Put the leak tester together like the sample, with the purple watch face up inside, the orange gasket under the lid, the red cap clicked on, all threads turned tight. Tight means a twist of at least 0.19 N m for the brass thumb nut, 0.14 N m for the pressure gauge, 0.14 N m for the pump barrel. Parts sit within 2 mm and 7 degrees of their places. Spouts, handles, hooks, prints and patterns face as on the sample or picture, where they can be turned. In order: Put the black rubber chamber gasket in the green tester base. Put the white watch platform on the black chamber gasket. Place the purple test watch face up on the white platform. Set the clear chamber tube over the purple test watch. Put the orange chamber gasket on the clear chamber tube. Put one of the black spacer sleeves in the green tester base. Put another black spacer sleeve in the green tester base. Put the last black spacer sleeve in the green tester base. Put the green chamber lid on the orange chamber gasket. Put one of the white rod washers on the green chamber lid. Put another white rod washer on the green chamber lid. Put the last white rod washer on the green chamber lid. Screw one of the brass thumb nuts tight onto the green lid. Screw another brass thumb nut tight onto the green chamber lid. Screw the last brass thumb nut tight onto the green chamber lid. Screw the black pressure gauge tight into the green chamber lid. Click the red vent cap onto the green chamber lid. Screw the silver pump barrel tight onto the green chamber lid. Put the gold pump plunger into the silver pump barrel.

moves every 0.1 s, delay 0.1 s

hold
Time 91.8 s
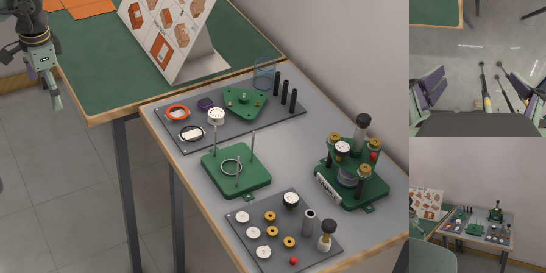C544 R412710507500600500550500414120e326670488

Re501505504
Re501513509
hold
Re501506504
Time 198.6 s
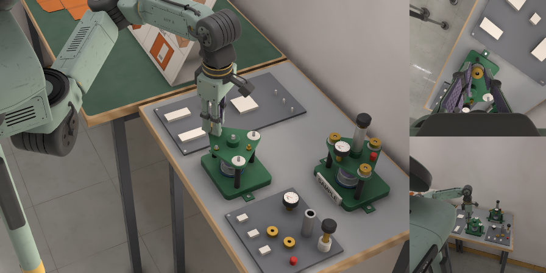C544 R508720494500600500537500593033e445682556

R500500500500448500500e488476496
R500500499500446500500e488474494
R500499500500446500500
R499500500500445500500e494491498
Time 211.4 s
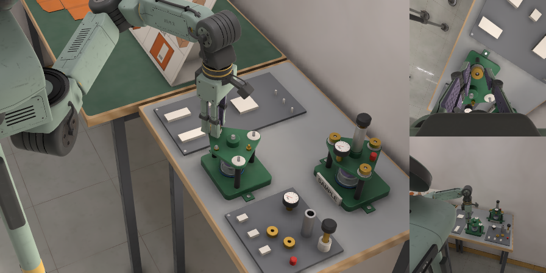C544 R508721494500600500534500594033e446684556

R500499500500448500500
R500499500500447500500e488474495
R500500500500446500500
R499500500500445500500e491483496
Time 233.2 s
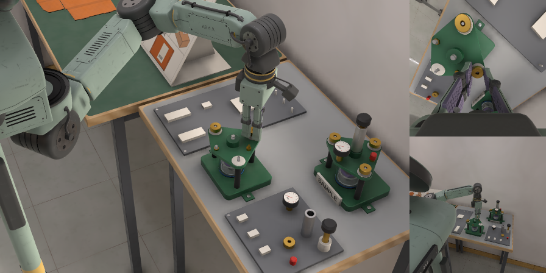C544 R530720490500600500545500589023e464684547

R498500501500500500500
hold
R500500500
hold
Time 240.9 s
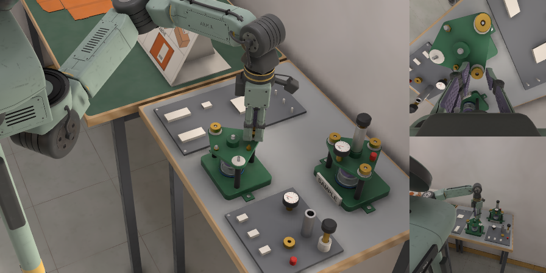C544 R529721490500600500488500599033e461677547

R499500500500446500500e492480496
R500500500500445500500e495488498
R500499500500446500500e498496499
R500500500500447500500
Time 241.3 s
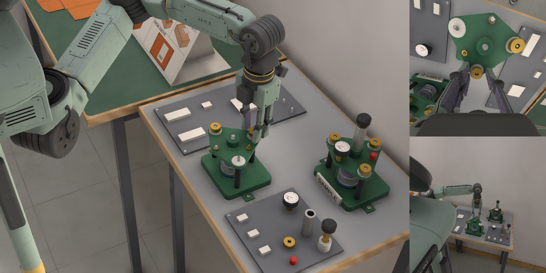C544 R529721490500600500414500551033e459672546

R500500500500446500500e500500500
R500500499500445500500
R500500499500445500500e501503501
R500500500500445500500
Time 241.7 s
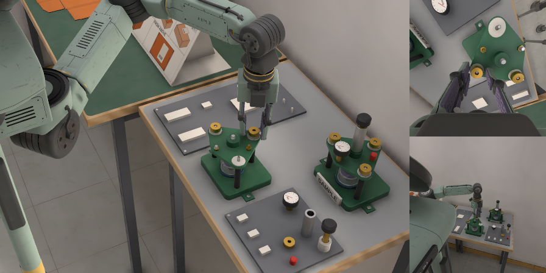C544 R529721490500600500401500483033e459671546

R500500500500445500500e501504501
R500500500500445500500
R500500499500445500500e502504501
R500500500500445500500
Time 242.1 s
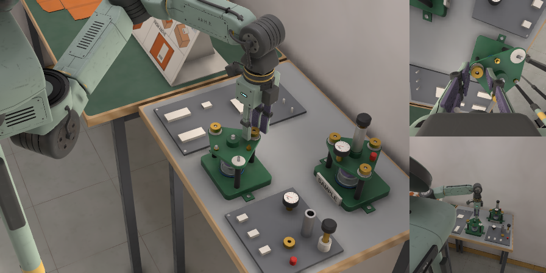C544 R529721490500600500454500411033e459671546

R501500500500447500500e501501500
R501500500500445500500
R500500500500446500500e501503501
R500500500500445500500
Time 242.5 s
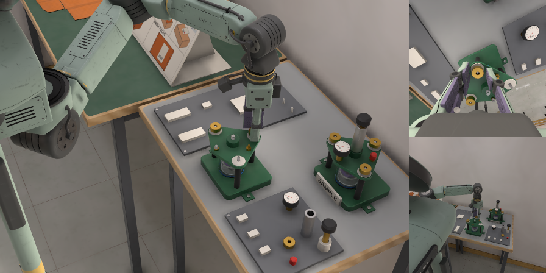C544 R529721490500600500523500403033e459671546

R500500500500446500500e501504501
R500500500500446500500
R501500500500446500500e499499500
R500499501500446500500e499499500
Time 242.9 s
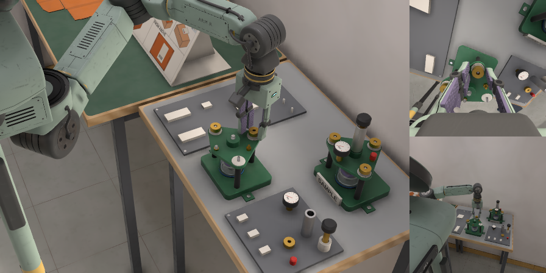C544 R529721490500600500587500450033e459671545

R500500500500447500500e500502501
R500501500500446500500e499500501
R500500500500450500486
R500500500500470500500
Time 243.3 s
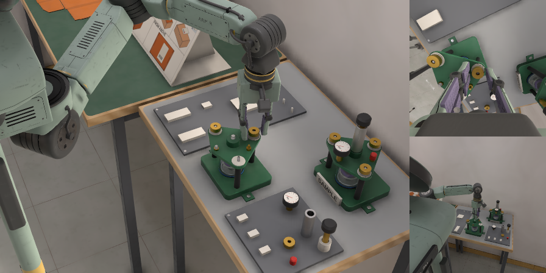C544 R529721490500600500593500536032e459670545

R500500500500494500500
R500500500500522500500
R500500500500544500500
R500500500500553500500e507518504
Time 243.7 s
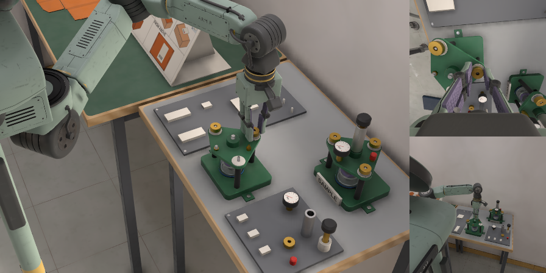C544 R530721490500600500599500512023e460674546

R500500500500554500495
R499500500500554500500
R499500500500554500500e504512502
R499500500500554500500e499499500
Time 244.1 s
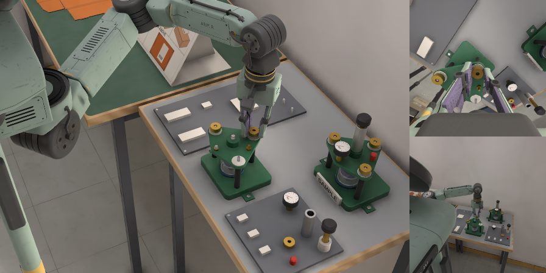C544 R530721490500600500577500436023e463680547

R499500500500555500500e499501501
R499500500500555500500e498497500
R499500500500553500500e499499500
R499500500500553500500e501504501
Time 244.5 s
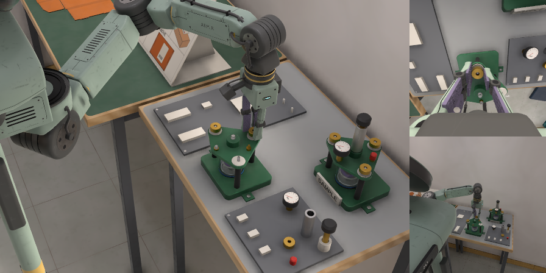C544 R530721490500600500516500401023e462680547

R499500500500554500500e499498500
R499500500500555500500e500500500
R499500500500554501500e499498500
R499500501500555501500e500500500
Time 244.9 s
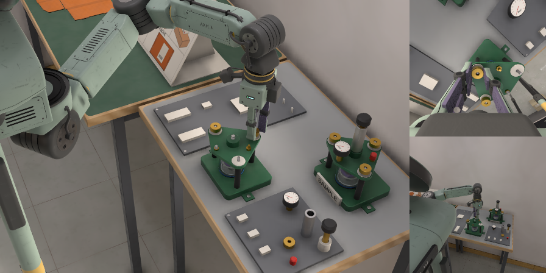C544 R529721490500600500440500420023e462680547

R499500501500554500500e499499500
R499500501500554500500e499499500
R499500501500555500500e500500500
R499500501501555500500e499498500
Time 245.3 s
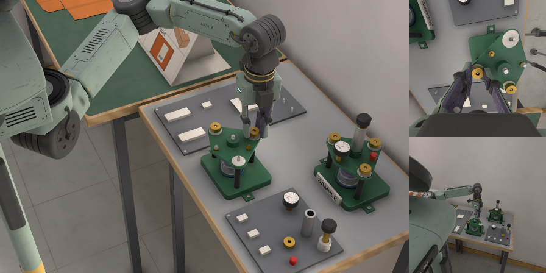C544 R529721490500600500400500500023e462680547

R499500501501554500500e501503501
R499500501500555500500e500500500
R499500501500553500500e499499500
R499500501500555500500e500501500
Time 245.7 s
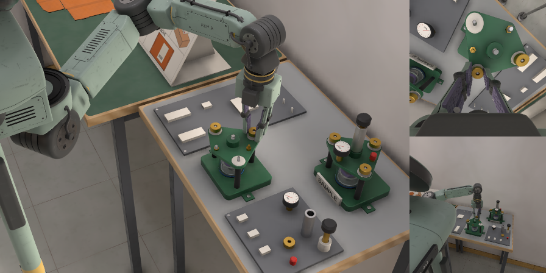C544 R529721490500600500424500564023e462680547

R500500501500555500500e499498500
R500500501500555500500e500502501
R500501501500555500500
R500501501500554500500e500503501
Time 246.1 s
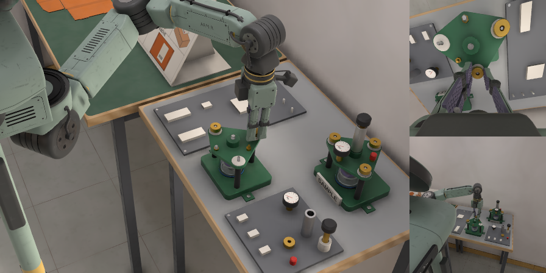C544 R529721490500600500506500600023e463683547

R500501501500550500500e498496500
R500501501500532500500
R500500501500511500500
hold
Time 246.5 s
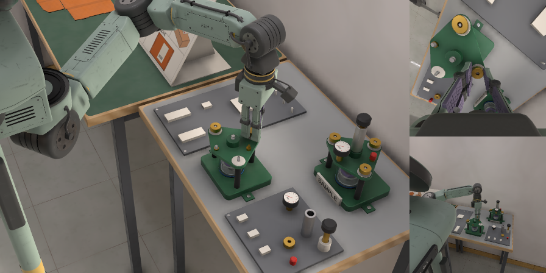C544 R529721490500600500552500586023e463682548

hold
R500500501500498500510
R500500501500494500500
R500500500500475500500e496491499
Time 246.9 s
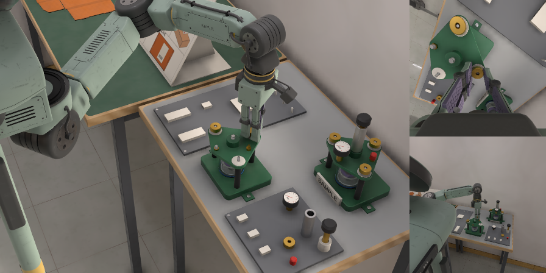C544 R529721490500600500549500587029e463682548

R499500500500456500500
R499500500500447500500e492482498
R500500500500446500500
R500500500500444500500e493480496
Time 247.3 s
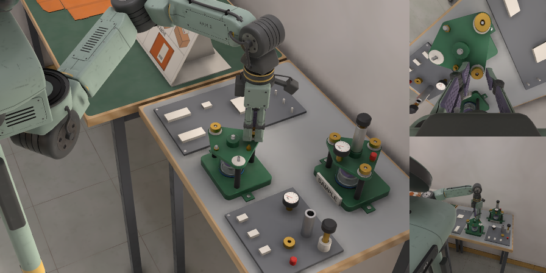C544 R529721490500600500489500599033e460675547

R500500500500446500500
R500500500500447500500e498495499
R500500499500445500500
R500500499499446500500e501504501
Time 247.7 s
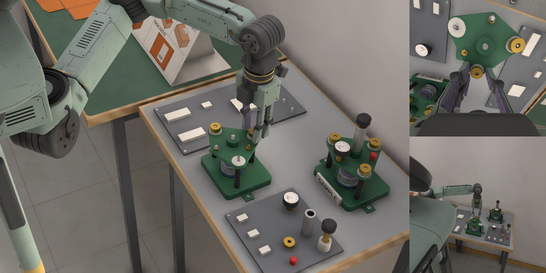C544 R529721490500600500420500560033e459671545

R500499500500445500500
R500500500500445500500e501503501
R500499500500445500500
R500500499500445500500e501504501
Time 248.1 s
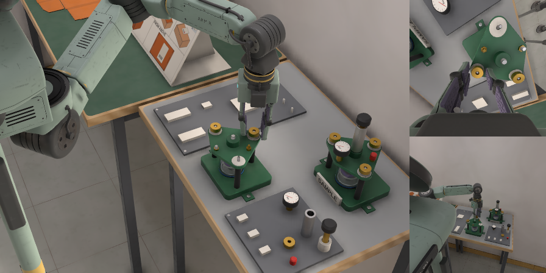C544 R529721490500600500404500472033e459671546

R500500500500447500500
R500501500500445500500e501502500
R500499500500445500500
R500500499500445500500e501502501
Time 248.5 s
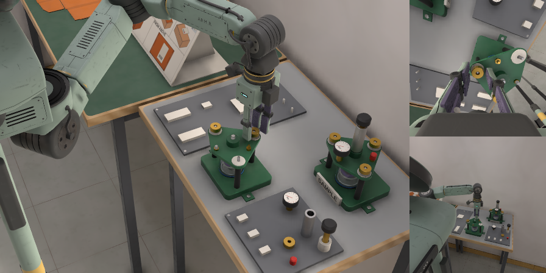C544 R529721490500600500445500416033e459671545

R500500500500445500500
R501500500500445500500e501504501
R501499500500446500500
R500500500499445500500e500500500
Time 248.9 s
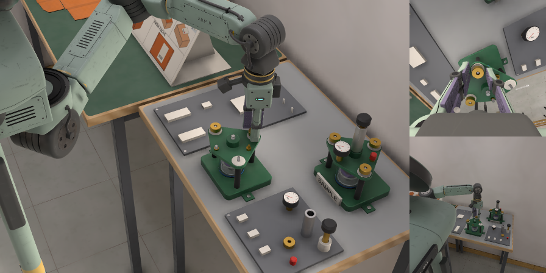C544 R529721490500600500534500406033e459671545

R500500500500446500500e499499501
R500500500500446500500e501502501
R500500500500445500500e500500500
R500500500500446500500e500501500
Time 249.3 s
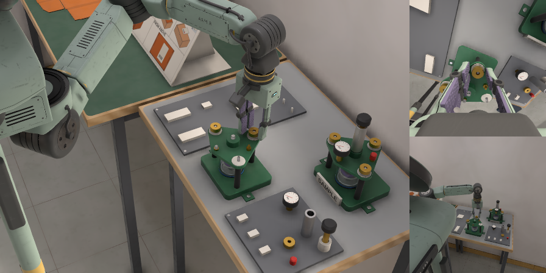C544 R529721490500600500592500460033e459671546

R500500500500445500500e500500500
R500500500500445500500
R500500501500449500486
R500500501500470500500
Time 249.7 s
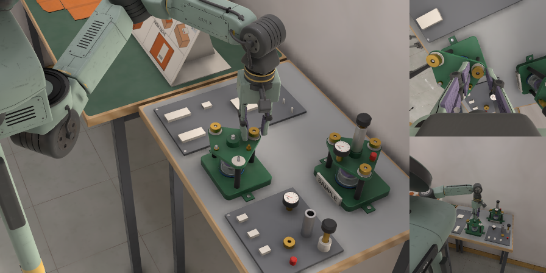C544 R529721490500600500593500538032e458669545

R500500500500494500500
R500500500500522500500e502507502
R500500500500544500500
R500500500500552500500e507519505
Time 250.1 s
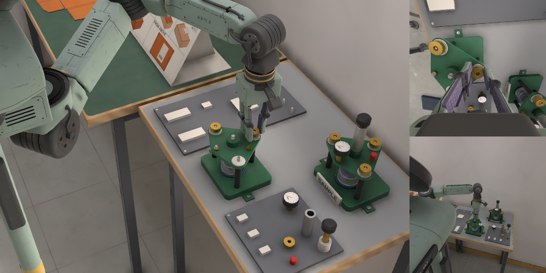C544 R529721490500600500597500523024e459671546

R500500499500554500494
R500500499500554500500e507518503
R499500499500555500500
R499500499500554500500e504512502
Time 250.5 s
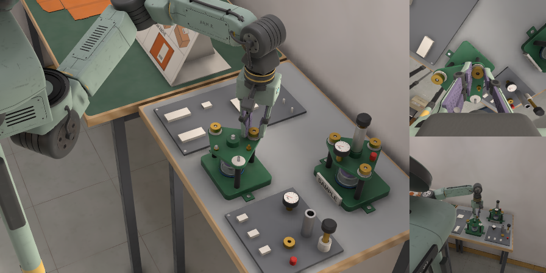C544 R530721490500600500584500446023e462679547

R499500500500555500500e500501501
R499500500500555500500e500502501
R499500500500555501500e498497500
R499500500500554501500e499498500
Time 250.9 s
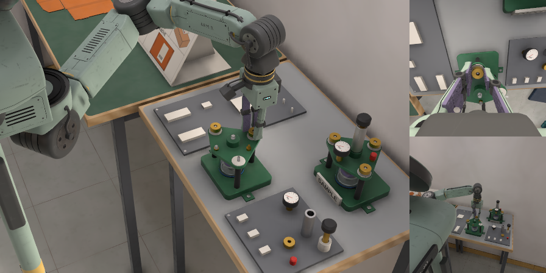C544 R530721490500600500507500400023e462680547

R498500500500554500500e499498500
R498500500500553500500e499498500
R498500500500555501500e502504500
R498500500501554501500e500500500
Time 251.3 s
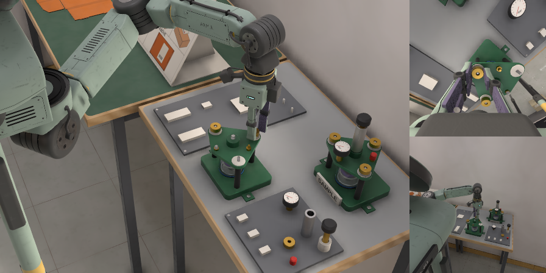C544 R530721490500600500433500425023e463680547

R498500501501555500500e500500500
R499500501500555500500e498497500
R499500501500554501500e499498500
R499500501500555500500e500501500
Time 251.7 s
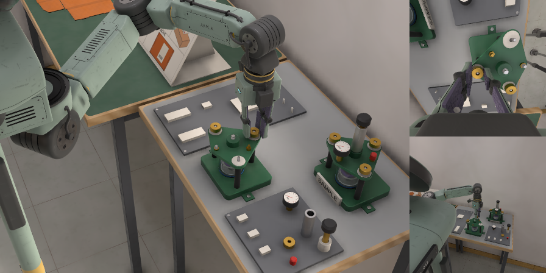C544 R529721490500600500400500498023e462680547

R499500501500555500500e498497500
R499500501501554500500e500501500
R499500501501553500500e500500500
R499500501500554500500e500499500
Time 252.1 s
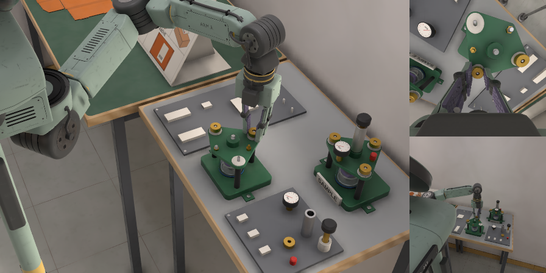C544 R529721490500600500430500571023e462680547

R500500501500554500500e500502501
R500500501500555500500e499498500
R500500501500555500500e500501500
R500500501500555500500
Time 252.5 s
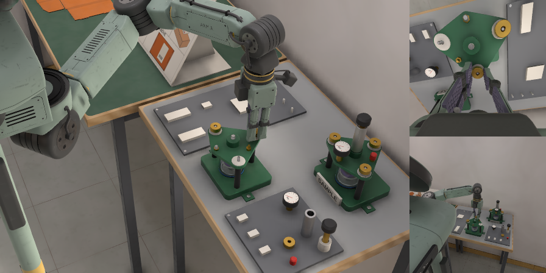C544 R529721490500600500504500600023e462680547

R500500501500550500500e506515501
R500500501500531500500
R500500500500512500500
hold
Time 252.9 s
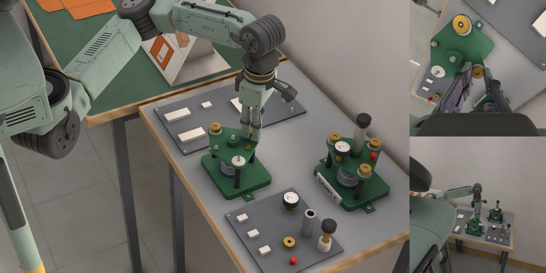C544 R529721490500600500550500587023e464685548

hold
R500500501500499500510
R500500501500494500500
R500500500500476500500e496492500
